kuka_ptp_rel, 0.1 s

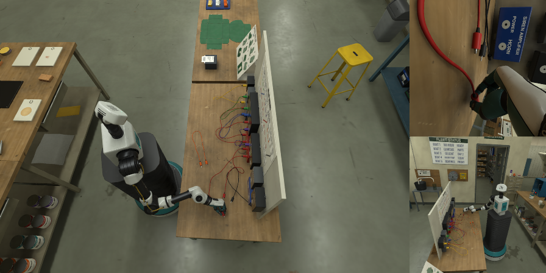R joints 1 31 95 -16 -50 -6, 470 -522 20, 11 -76 -64, 99 14 0, 2, tips 15 35 124, 16 60 125, 7 44 66, -10 41 58, -21 41 52. Torso joints 324. Base. Camera 360 -733 1562, 9 46 -88, 96 -29 -5

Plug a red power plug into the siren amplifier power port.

PTP_REL {A1 0.08, A2 1.58, A3 2.68, A4 4.19, A5 -1.09, A6 -3.60}
GRIP(0.0)
SET_ring({ring_x -1.0, ring_y 0.8, ring_z -0.4})
